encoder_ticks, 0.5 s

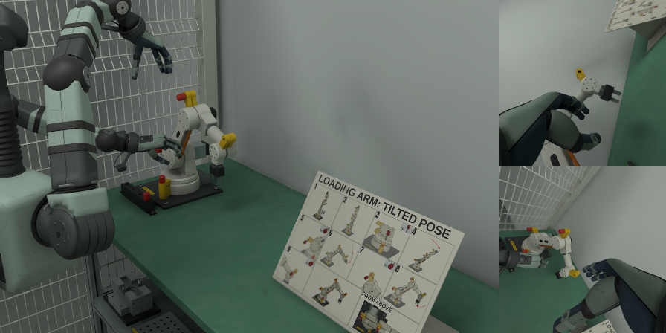R joints 169 -17 33 53 51 -72 -15, 468 14 1362, 0 0 -100, 100 0 0, 81, tips 13 -10 103, 18 89 104, 3 90 105, -11 90 102. L joints 120 47 48 109 -6 18 -92, 614 105 1063, 65 -22 -73, -46 66 -60, 35, tips 12 -15 104, 20 -63 105, 5 -63 105, -9 -34 55. Torso joints 720. Base. Camera -455 -1053 1657, 72 58 -37, 62 -78 -1
3972,1854,2421,2649,2624,1227,1876,81,13,-10,103,18,89,104,3,90,105,-11,90,102,3412,2579,2596,3285,1976,2251,1006,35,12,-15,104,20,-63,105,5,-63,105,-9,-34,55,720,0,0,2048

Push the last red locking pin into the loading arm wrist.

3972,1855,2421,2649,2624,1228,1876,81,13,-10,103,18,89,104,3,90,105,-11,90,102,3485,2567,2545,3184,2184,1989,1131,35,12,-16,105,20,-63,105,5,-62,105,-9,-34,55,720,0,0,2048
